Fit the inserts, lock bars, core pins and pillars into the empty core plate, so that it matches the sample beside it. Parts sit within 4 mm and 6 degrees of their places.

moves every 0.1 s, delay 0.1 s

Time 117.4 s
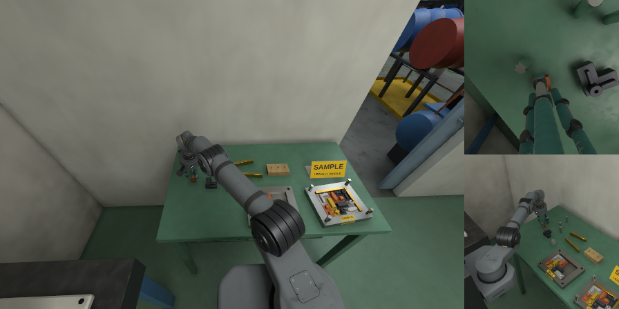C546 R442712410493599511595503532029e482620358

hold
hold
hold
hold
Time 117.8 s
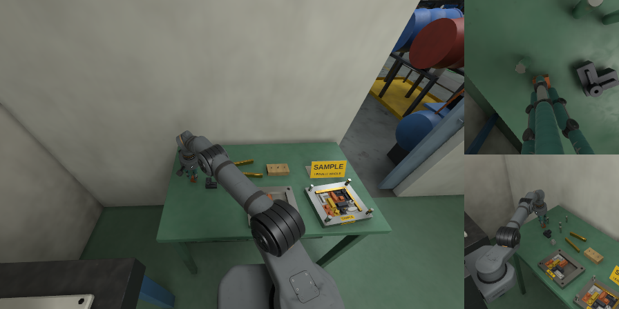C546 R442712410493599511595503532022e482620358

hold
hold
R500495500
R500489500
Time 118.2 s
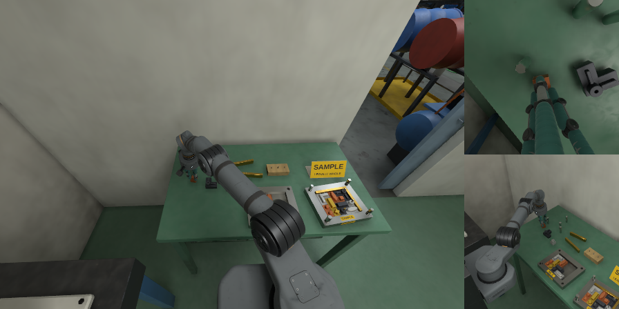C546 R443712410493599511595503532022e482620358

R500477501
R503467499
R516466494
R531472489499498500500
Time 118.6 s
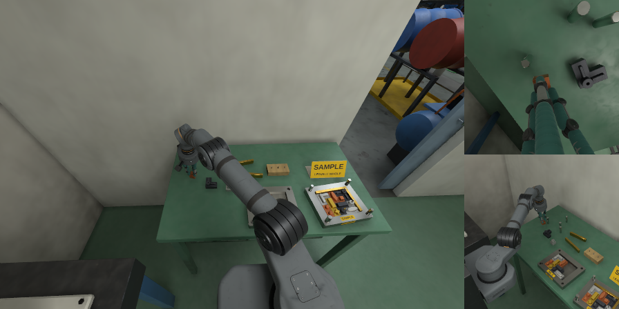C546 R444701410493599512595503532022e484612357

R544481485499497500500e540462496
R551491482499497500500e544469494
R552496481498497500500e541472494
R552497481498496499500e538473493
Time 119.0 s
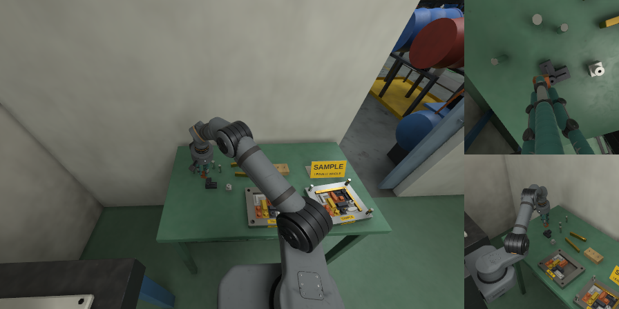C546 R463694403492599512593503536022e499594355

R552497481499496499500
R553497481499497500500
R553497481498497500500
R552497481498497499500
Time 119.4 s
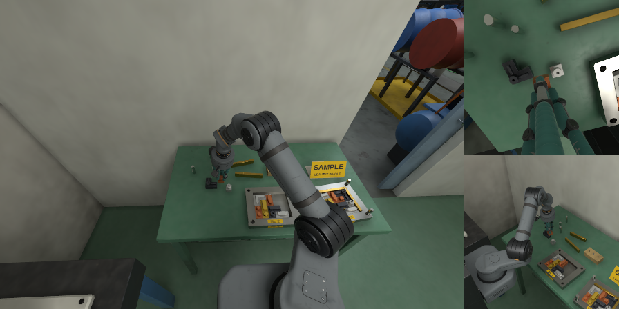C546 R486693395491599511591504541022e517583351

R551497482499497499500
R551497482499496500500
R553497481499496500500
R552496481499497500500
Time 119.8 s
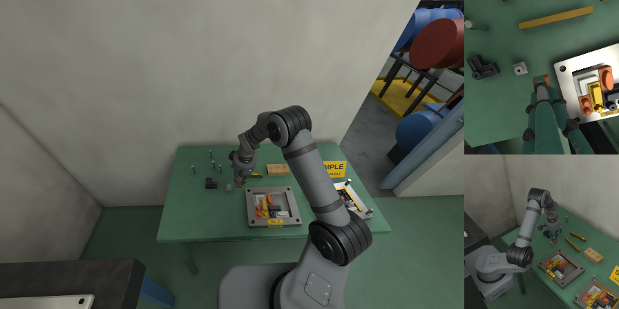C546 R509692387491599510589504546022e533575346

R551496482499497499500
R551497482499497499500
R551498482499497500500
R551498482499497500500
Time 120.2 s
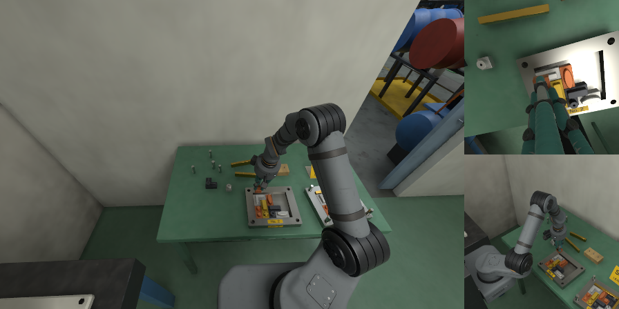C546 R533691380491599509587503550022e549570341

R550501482500496500500
R545506484500497500500
R528515490
R510522496499499499500
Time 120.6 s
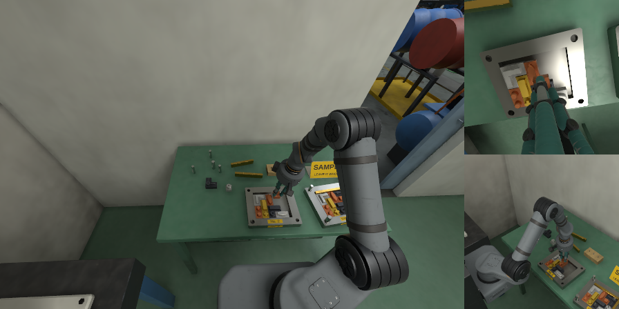C546 R553693373490599509584504554022e564569336

R501521500
R499515501
R500508499
R500504499
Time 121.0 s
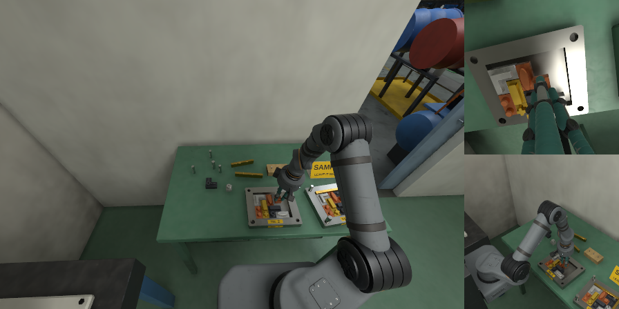C546 R554701372491599508584504555022e566575339

hold
hold
hold
hold
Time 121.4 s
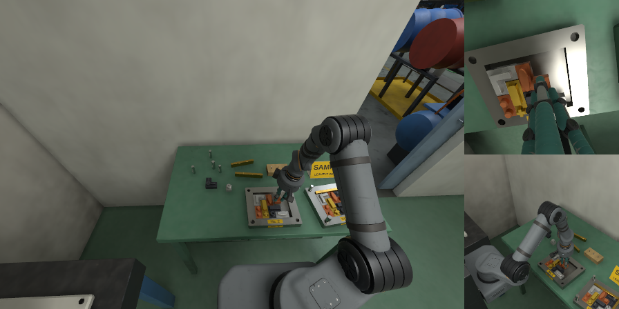C546 R554702372491599508584504555022e565576339

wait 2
R500505500
R500510499
R500513499
R500513500
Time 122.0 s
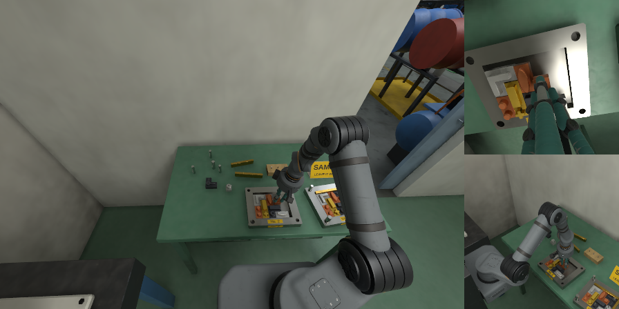C546 R554705372491599508584504554022e565578340

R499509499
R499503499
R498501498
R498500498
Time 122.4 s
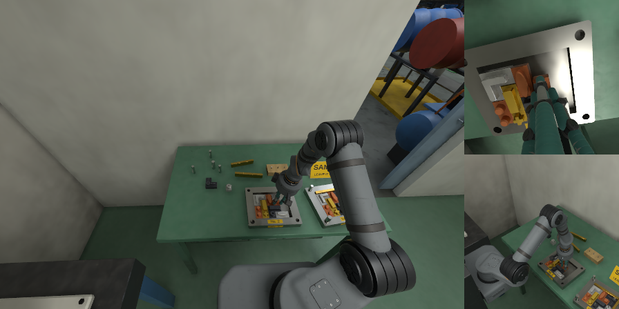C546 R554709372491599508584504554022e565582341

hold
hold
hold
R500500500500500500510
R500500500500500500504
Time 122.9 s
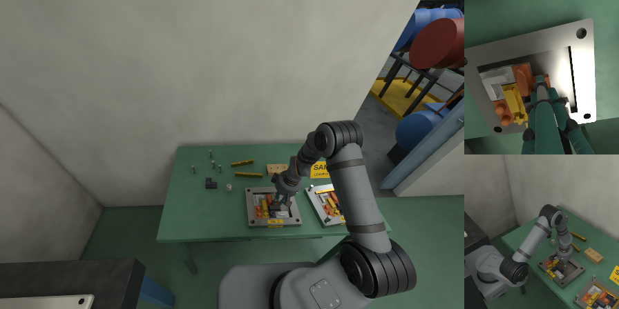C546 R553709371490599508584504555022e565582341

hold
hold
R500498500
R500495500
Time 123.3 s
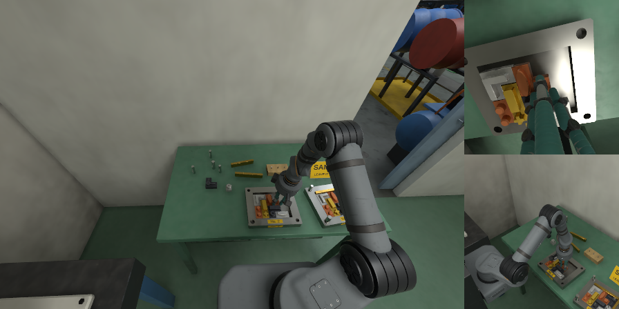C546 R553709371490599508584504555026e565582341

R500491500
R500488499
R500490499
hold
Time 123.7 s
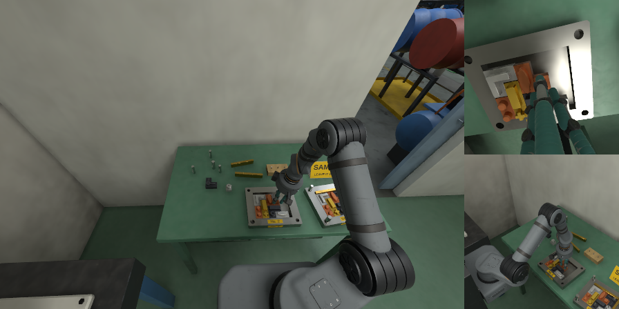C546 R553705371490599508584504554026e565578340

hold
hold
R498494501500500500511
R493487503500499500500e496491496
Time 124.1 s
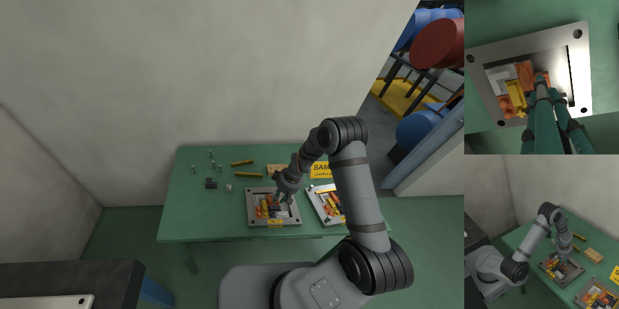C546 R553704371490599508584504555026e565577340

R481486508500499499500e486492499
R468489513499498498500e474494508
R460494518498498498500
R455498521498498498500
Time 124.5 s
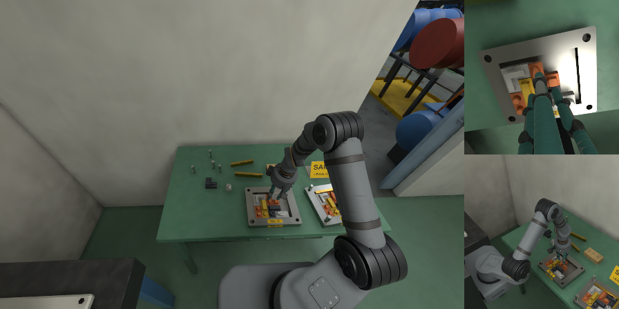C546 R545699375491599507583503556037e558574341

R454501520498497497500
R455501519499497497500
R454501519499498498500
R454501519499498498500
